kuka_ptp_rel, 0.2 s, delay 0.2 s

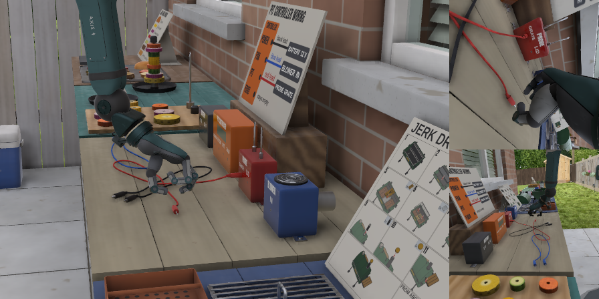R joints 56 67 106 -39 -39, 360 -466 38, -17 -43 -89, 90 -44 4, 13, tips 17 27 107, 17 66 108, 7 44 74. Torso joints 788. Base. Camera -381 -1611 514, 59 77 -26, 80 -61 1

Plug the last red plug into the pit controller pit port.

PTP_REL {A1 0.09, A2 0.28, A3 0.13, A4 -0.84, A5 0.03}
GRIP(12.9)
